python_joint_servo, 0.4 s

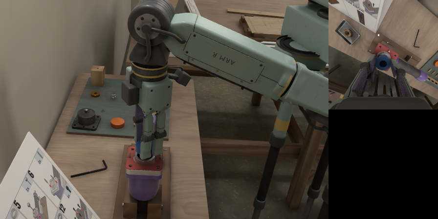R joints -69 109 70 92 69 108 140, 690 161 204, 0 0 -100, 18 -98 0, 37. Torso joints 580. Camera 898 758 666, -32 -79 -52, -94 34 6
arm.servo_j([-1.201, 1.905, 1.228, 1.604, 1.206, 1.879, 2.444])
arm.gripper.move(0.037)
torso.move(0.580)

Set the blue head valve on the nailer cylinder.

arm.servo_j([-1.204, 1.894, 1.234, 1.620, 1.213, 1.869, 2.436])
arm.gripper.move(0.029)
